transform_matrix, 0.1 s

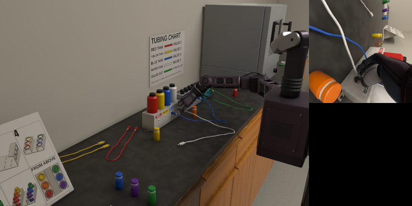R 622 -297 54, 65 -13 -75, 0 99 -17, 8, tips 13 28 105, 20 49 106, 5 49 105, -8 34 55, -18 33 50. Base. Camera -102 1035 653, 53 -77 -35, -83 -56 1
matrix: -0.764 -0.005 0.645 0.622 -0.114 0.985 -0.128 -0.297 -0.635 -0.171 -0.753 0.054; gripper: 0.008; thumb: 0.013 0.028 0.105; index: 0.020 0.049 0.106; middle: 0.005 0.049 0.105; ring: -0.008 0.034 0.055; little: -0.018 0.033 0.050
base: 0.000 0.000 0.000

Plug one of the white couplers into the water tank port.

matrix: -0.764 -0.005 0.645 0.622 -0.114 0.985 -0.127 -0.297 -0.635 -0.171 -0.754 0.054; gripper: 0.000; thumb: 0.017 0.057 0.091; index: 0.017 0.035 0.099; middle: 0.004 0.036 0.098; ring: -0.008 0.034 0.053; little: -0.017 0.033 0.048
